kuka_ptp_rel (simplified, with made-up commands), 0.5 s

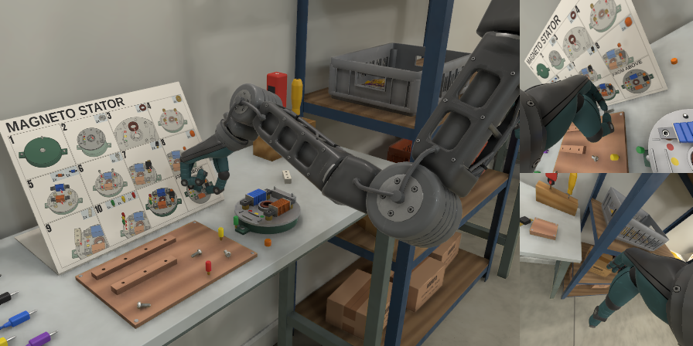R joints 77 31 -103 130 33 -91 103, 384 -29 169, 0 0 -100, 100 1 0, 96, tips 15 -12 123, 21 106 124, 4 106 125, -13 107 122. L joints -13 31 29 101 6 -73 35, 392 647 78, -7 10 -99, -59 -81 -4, 1, tips 18 -34 106, 19 -56 108, 7 -43 71, -10 -40 63. Torso joints 468. Base. Camera -501 780 529, 88 -25 -41, -27 -96 1

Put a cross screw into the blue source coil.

R: PTP_REL {A1 -0.02, A2 -0.05, A3 0.00, A4 -0.03, A5 -0.01, A6 -0.01, A7 0.03}
L: PTP_REL {A1 1.17, A2 2.81, A3 -14.38, A4 5.00, A5 -12.93, A6 -5.59, A7 -2.75}
L: GRIP(0.4)
